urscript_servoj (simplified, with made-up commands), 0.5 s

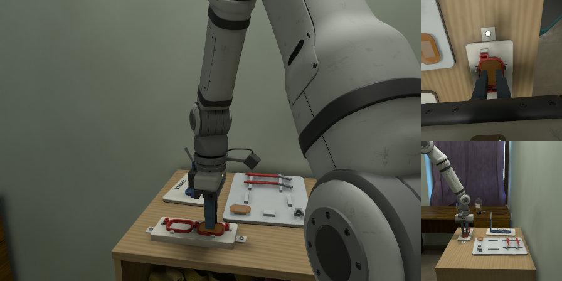R joints 14 35 117 0 28 -61, 511 -114 940, 0 0 -100, -73 68 0, 13. Torso joints 597. Base. Camera -61 241 1310, 82 -51 -27, -53 -85 0
servoj([0.2482, 0.6115, 2.0463, 0.0019, 0.4881, -1.0706])
rq_move(225)
set_torso([0.597])
set_base([0.000, 0.000, 0.0000])

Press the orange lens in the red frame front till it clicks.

servoj([0.2479, 0.6513, 2.0385, 0.0018, 0.4583, -1.0701])
set_base([0.000, 0.000, -0.0001])
